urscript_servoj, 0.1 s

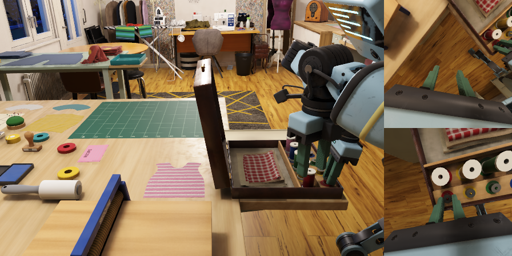R joints 150 -8 -94 104 103 -81 110, 343 120 43, 19 0 -98, 1 -100 1, 20. L joints 150 56 -84 105 113 -112 -3, 455 300 182, 0 -1 -100, -84 -54 0, 42. Torso joints 294. Base. Camera 652 885 523, 7 -91 -40, -100 -6 -3
servoj([2.6132, -0.1475, -1.6446, 1.8183, 1.7948, -1.4060, 1.9229]) # right
rq_move(209) # right
servoj([2.6186, 0.9839, -1.4604, 1.8382, 1.9678, -1.9545, -0.0558]) # left
rq_move(157) # left
set_torso([0.294])
set_base([0.000, 0.000, 0.0000])

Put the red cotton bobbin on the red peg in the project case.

servoj([2.6071, -0.1496, -1.6513, 1.8204, 1.7882, -1.4013, 1.9262]) # right
rq_move(215) # right
